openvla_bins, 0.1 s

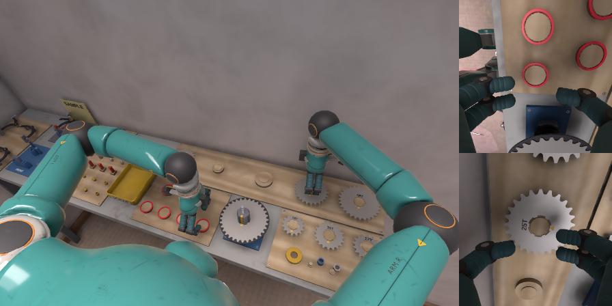R 250 87 830, 9 66 75, -19 75 -64, 45, tips 0 -31 129, 12 30 131, -12 31 130. L -85 189 782, 11 67 74, 37 -72 59, 45, tips 0 32 129, 12 -30 130, -12 -30 130. Base. Camera 749, -10 -66 -74

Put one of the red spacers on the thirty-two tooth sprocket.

128 128 128 128 128 128 91 128 128 128 128 128 128 128 128 128 129 132 133 128 128 128 91 128 128 128 128 128 128 128 128 128 128 128 128
